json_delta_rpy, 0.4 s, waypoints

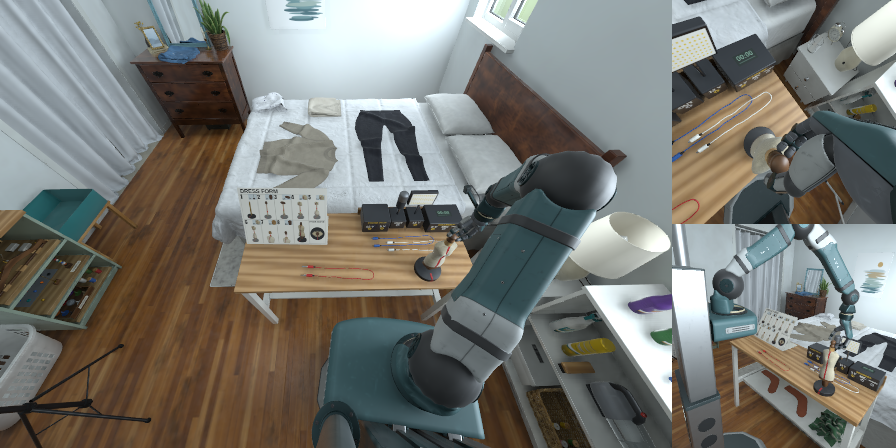R 520 -206 303, -19 57 -80, 26 -76 -60, 36, tips 15 21 124, 21 72 125, 4 72 125. Base. Head 7 55. Camera 12 181 1019, 58 7 -81, 12 -99 0

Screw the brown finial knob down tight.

{"arm": {"position": {"x": 0.1, "y": 3.9, "z": 0.1}, "rotation": {"roll": 0.1, "pitch": 0.2, "yaw": 54.0}, "grip": 0.38, "thumb": {"thumb_x": 0.1, "thumb_y": 1.0, "thumb_z": 0.0}, "index": {"index_x": 0.0, "index_y": -0.9, "index_z": 0.1}, "middle": {"middle_x": 0.0, "middle_y": 0.6, "middle_z": 0.3}}, "base": {"forward": -0.1, "left": 0.0, "turn_left": 0.0}}
